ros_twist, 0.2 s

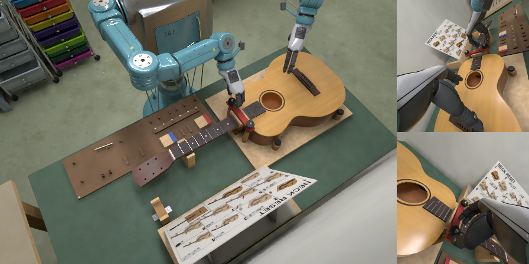R 479 40 180, 1 0 -100, 99 -13 1, 40, tips 15 19 124, 24 75 125, 7 75 125. L 461 303 229, 0 0 -100, -71 71 0, 96, tips 15 12 123, 21 -106 124, 4 -106 125. Base. Camera 919 -389 1089, -38 24 -89, 52 85 0

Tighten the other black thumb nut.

right_twist: {linear: {x: -0.009, y: -0.005, z: 0.006}, angular: {x: 0.02, y: 0.03, z: 0.41}}
right_gripper: {position: 0.046}
right_thumb: {thumb_x: 0.000, thumb_y: -0.009, thumb_z: 0.000}
right_index: {index_x: 0.000, index_y: 0.013, index_z: 0.000}
right_middle: {middle_x: 0.000, middle_y: 0.011, middle_z: 0.000}
left_twist: {linear: {x: 0.000, y: 0.000, z: 0.000}, angular: {x: 0.00, y: 0.00, z: 0.00}}
left_gripper: {position: 0.096}
left_thumb: {thumb_x: 0.000, thumb_y: 0.000, thumb_z: 0.000}
left_index: {index_x: 0.000, index_y: 0.000, index_z: 0.000}
left_middle: {middle_x: 0.000, middle_y: 0.000, middle_z: 0.000}
cmd_vel: {linear: {x: 0.000, y: 0.000}, angular: {z: 0.00}}
